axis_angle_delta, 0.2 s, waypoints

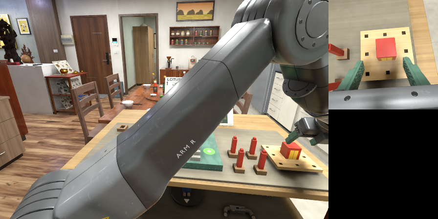R 468 -603 992, 58 0 -81, -1 -100 -1, 70. Base. Camera -97 -183 1299, 93 11 -34, 11 -99 0

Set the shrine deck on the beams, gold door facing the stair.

position: 0.8 -0.7 -1.3; rotation: -0.80 -0.50 -0.32 0.3
base: 0.0 0.0 0.0
